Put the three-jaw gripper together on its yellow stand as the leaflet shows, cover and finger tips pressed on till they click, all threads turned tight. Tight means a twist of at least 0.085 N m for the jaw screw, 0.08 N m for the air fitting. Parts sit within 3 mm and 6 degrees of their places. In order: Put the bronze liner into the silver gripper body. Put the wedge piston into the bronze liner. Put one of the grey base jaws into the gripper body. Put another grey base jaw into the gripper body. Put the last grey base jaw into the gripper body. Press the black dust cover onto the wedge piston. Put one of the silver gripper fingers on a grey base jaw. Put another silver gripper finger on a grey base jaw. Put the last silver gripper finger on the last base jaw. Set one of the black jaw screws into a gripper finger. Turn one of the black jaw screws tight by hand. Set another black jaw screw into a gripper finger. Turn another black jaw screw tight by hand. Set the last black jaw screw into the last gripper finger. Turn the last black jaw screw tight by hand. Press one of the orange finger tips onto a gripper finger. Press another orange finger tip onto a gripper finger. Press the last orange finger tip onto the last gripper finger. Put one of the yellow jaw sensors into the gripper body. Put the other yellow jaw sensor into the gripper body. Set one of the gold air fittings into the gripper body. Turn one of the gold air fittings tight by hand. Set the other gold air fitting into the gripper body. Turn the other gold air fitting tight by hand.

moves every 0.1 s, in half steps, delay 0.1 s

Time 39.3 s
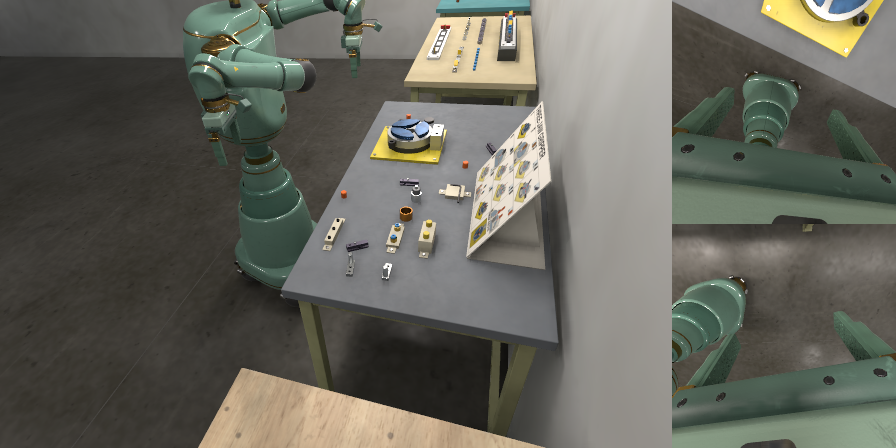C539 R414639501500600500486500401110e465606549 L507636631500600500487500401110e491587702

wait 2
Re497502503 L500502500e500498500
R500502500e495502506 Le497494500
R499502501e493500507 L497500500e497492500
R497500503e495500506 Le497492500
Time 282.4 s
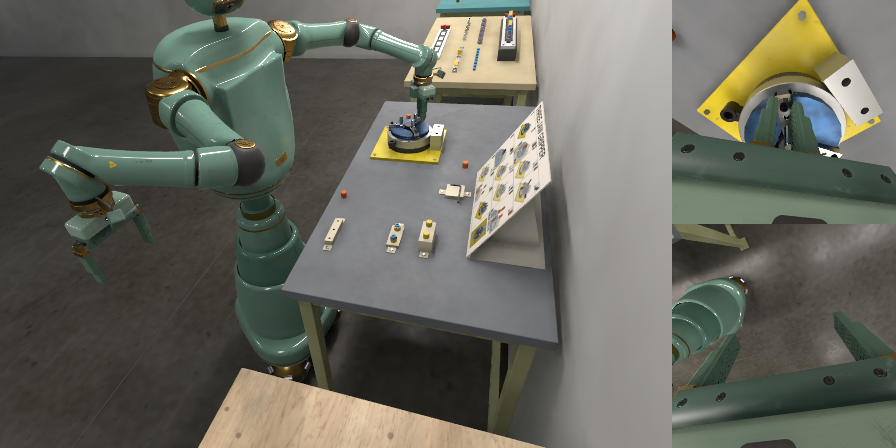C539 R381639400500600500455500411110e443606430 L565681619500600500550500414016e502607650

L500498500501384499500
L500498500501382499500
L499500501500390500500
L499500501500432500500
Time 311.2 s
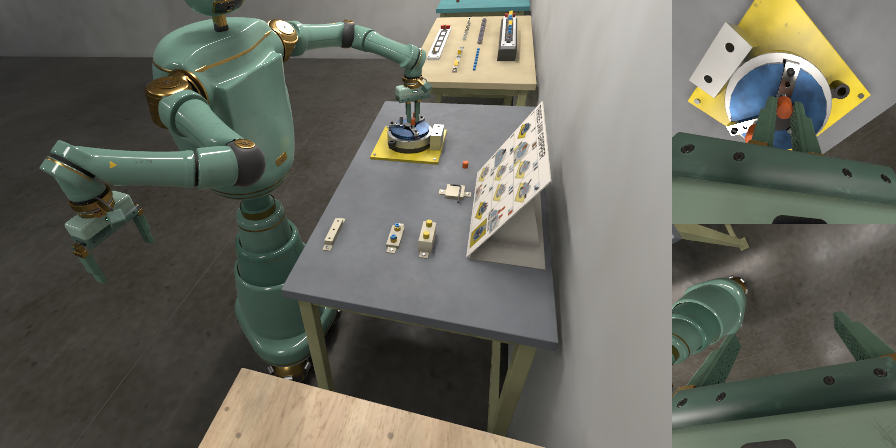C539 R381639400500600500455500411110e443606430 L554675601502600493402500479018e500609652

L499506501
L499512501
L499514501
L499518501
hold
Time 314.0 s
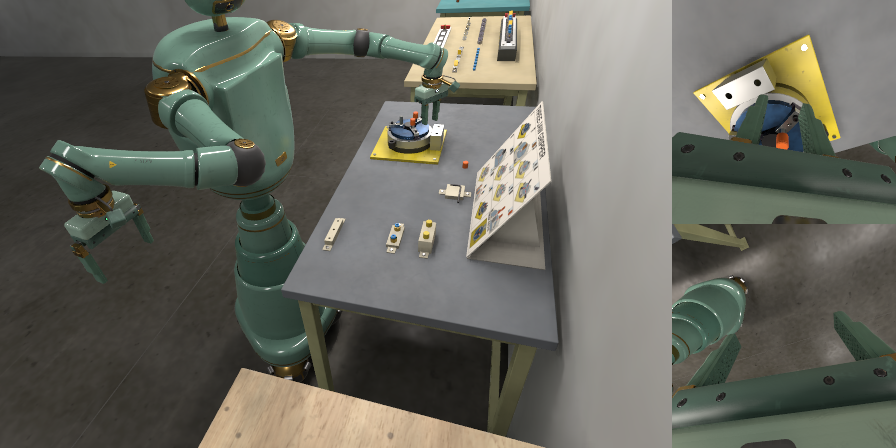C539 R381639400500600500455500411110e443606430 L567671588499600500417500444038e512613634

hold
B501500500
B505499500
B510497500
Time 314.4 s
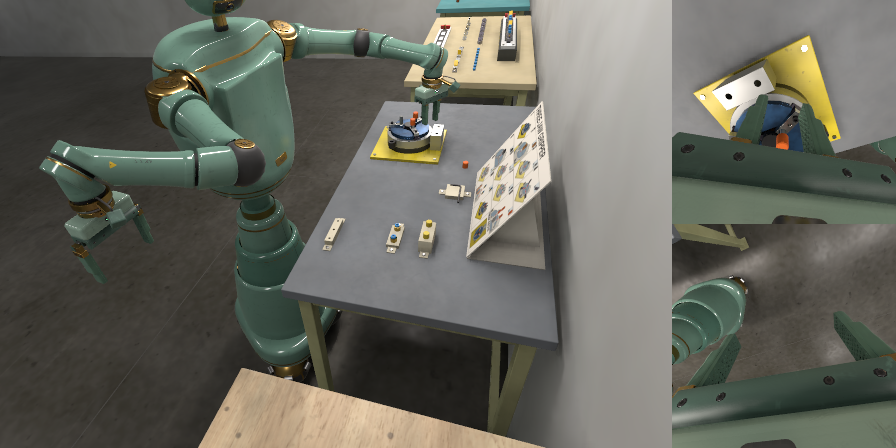C539 R381639400500600500455500411110e444606430 L568671588500600500417500444038e513613634

B514495500
B518494500
B522493500
L500500500 B524492500
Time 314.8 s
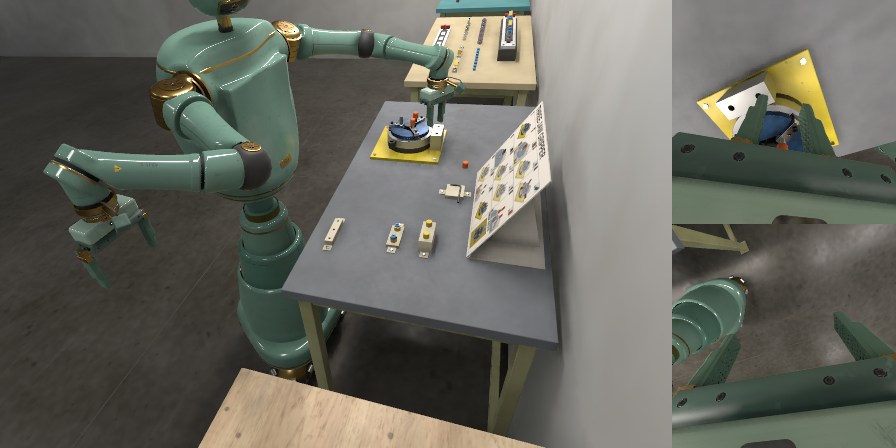C539 R386639395500600500455500411110e450606424 L573671583500600500417500444038e519613628

B526492500
B527492500
B526492500
B524492501
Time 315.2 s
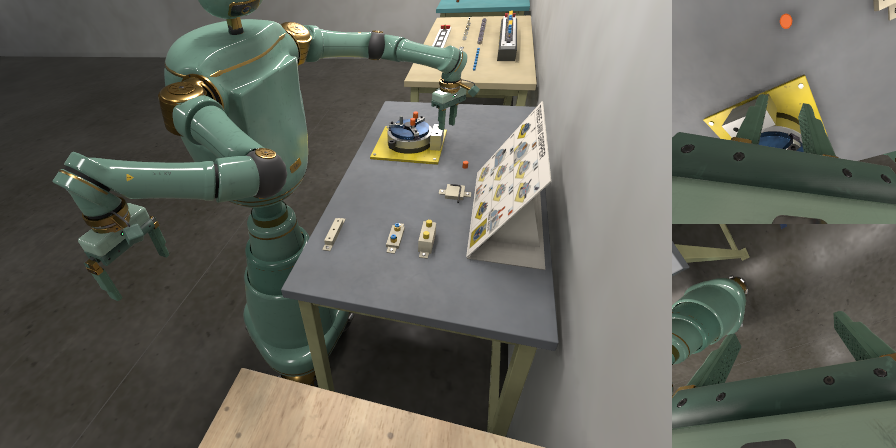C539 R395639386499600500455500411110e458606416 L582671574500600500417500444038e528613620

B523493501
B520494500
B515495500
B511496500
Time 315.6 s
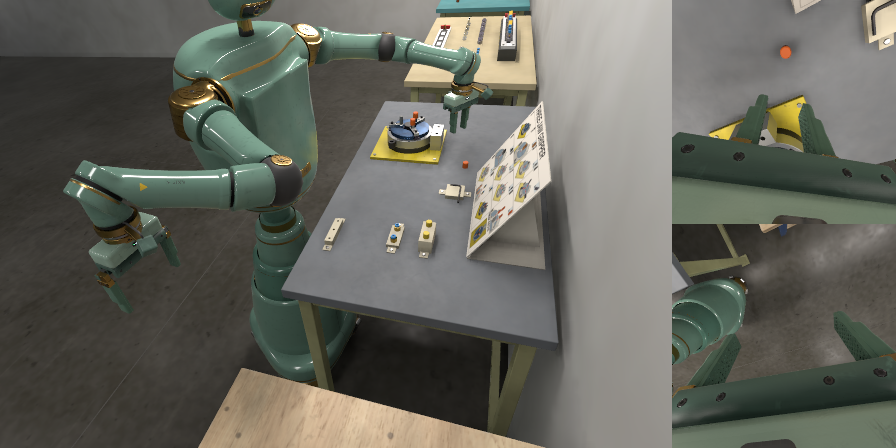C539 R402639380499600500455500411110e464606411 L588671568500600500417500443038e533613615

hold
hold
hold
hold
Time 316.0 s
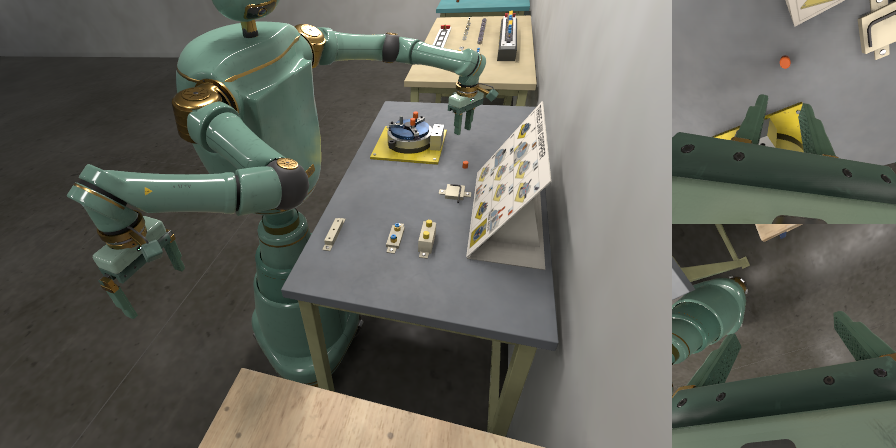C539 R404639378499600500455500411110e466606409 L590671566500600500418500443038e535613613

hold
hold
hold
hold
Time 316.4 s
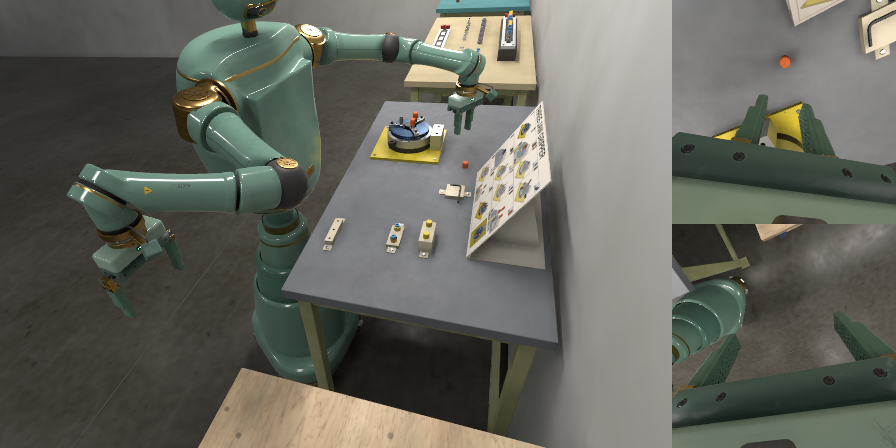C539 R404639378499600500455500411110e466606409 L590671566500600500417500443038e535613613

L507524493500494500500
L514550485500490500500
L515564484500488500500
L512564487499488499500
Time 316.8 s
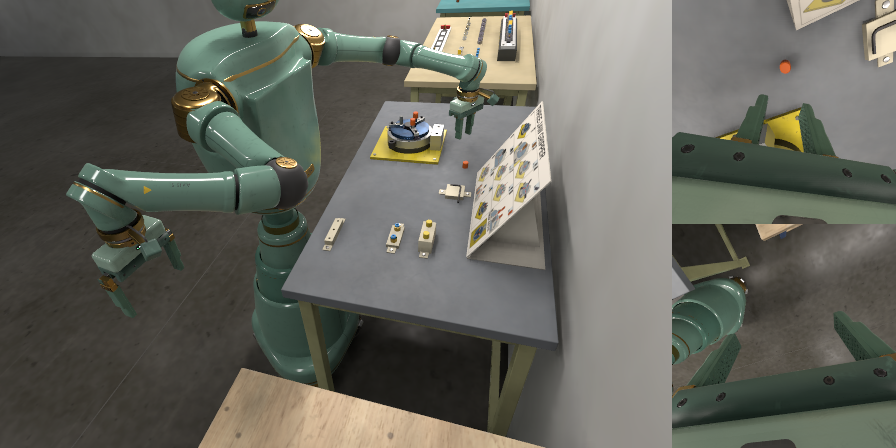C539 R404639378500600500455500411110e466606409 L592676565499600500420500440038e536615610

L509556490500490497500
L508542491500490497500
L505522494
hold
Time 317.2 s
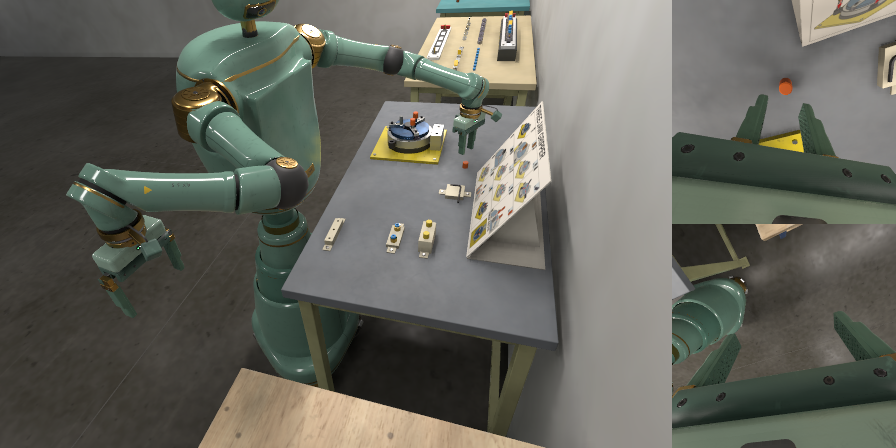C539 R404639378500600500455500411110e466606409 L594689562500600500426500433038e537621604

hold
hold
L500526497
L500552494
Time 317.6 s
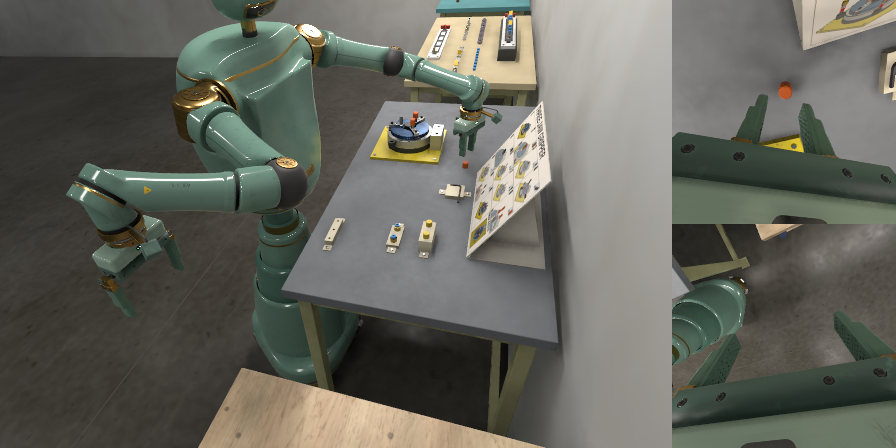C539 R404639378500600500455500411110e466606409 L595690562501600500426500433038e537622603

L500552497
L500540500500500500500
L497524500
L497510500
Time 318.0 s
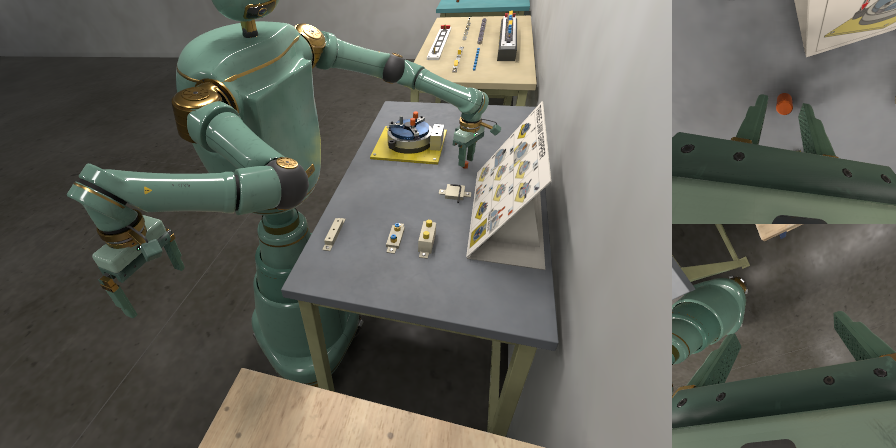C539 R404639378499600500455500411110e466606409 L595701561500600500426500433038e536627599

hold
L500500500
L500500500500500500462
hold
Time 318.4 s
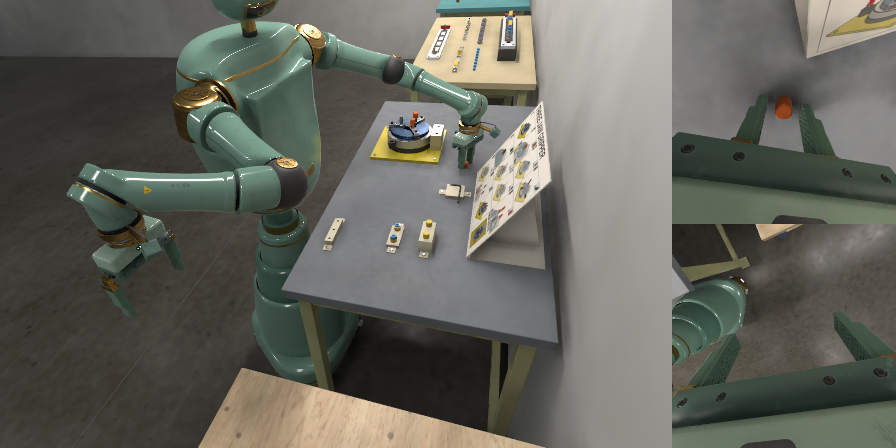C539 R404639378500600500455500411110e466606409 L595701561500600500426500433037e536627599

hold
hold
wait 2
L500470500
L496438504500498500500
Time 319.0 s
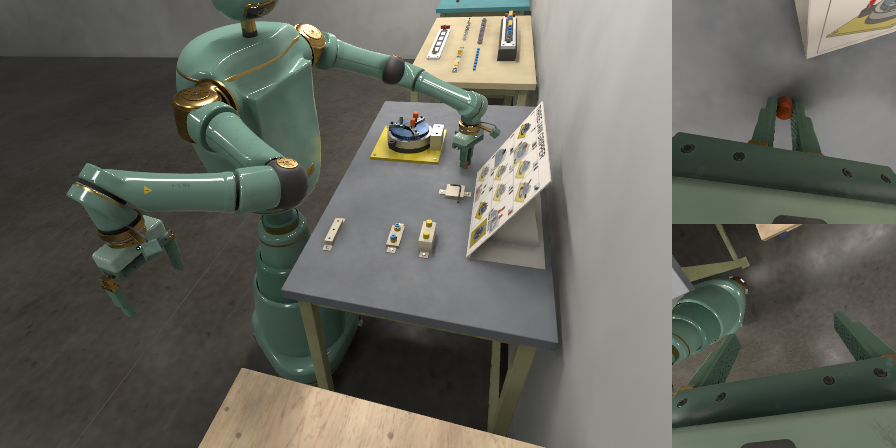C539 R404639378499600500455500411110e466606409 L595701561500600500426500433018e536626600

L473420529500488500500
L449416556500478500500
L436420569500476503500
L435428571499478504500
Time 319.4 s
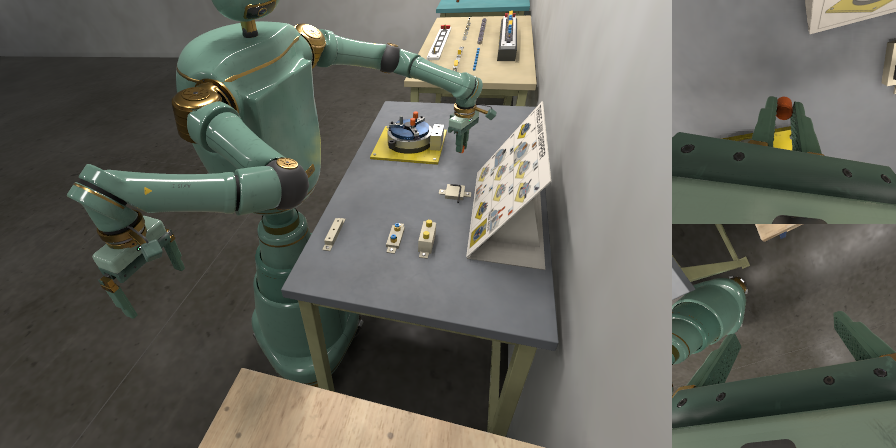C539 R404639378499600500455500411110e466606409 L589686567502600500432501427018e533619613

L434434569500480503500
L432438571500480503500
L428444575500478503500
L425452578500478503500
